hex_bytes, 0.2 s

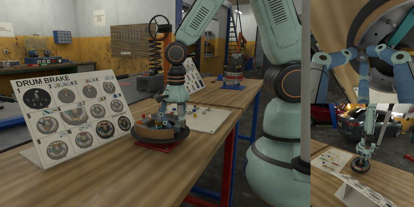R 69 272 738, 0 100 0, -29 0 96, 20, tips 0 -18 146, 18 6 146, -13 12 145. Base. Camera 355, 0 25 97, 100 1 0

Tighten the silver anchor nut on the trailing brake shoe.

8048017E6800800800D9F800800800806810801800800800800800800
